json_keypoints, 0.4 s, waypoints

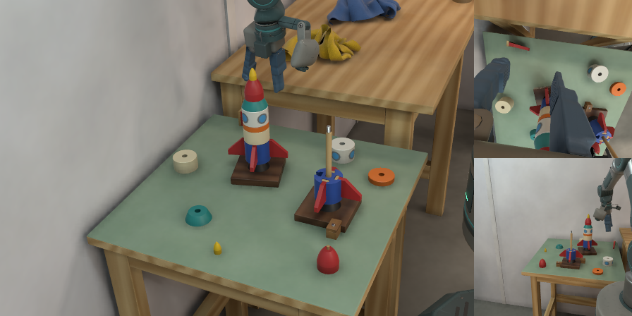R 619 60 166, -2 -15 -99, -97 25 -2, 70. Base. Camera 151 1320 823, 36 -77 -54, -92 -38 -7
{"arm": {"points": [621.2, 77.8, 284.2, 662.7, 48.7, 166.5, 575.5, 70.9, 164.7]}, "base": [0.0, 0.0, 0.000]}

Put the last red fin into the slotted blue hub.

{"arm": {"points": [696.0, 27.4, 183.6, 739.4, -0.3, 66.2, 651.7, 20.0, 63.5]}, "base": [0.1, -0.1, 0.000]}
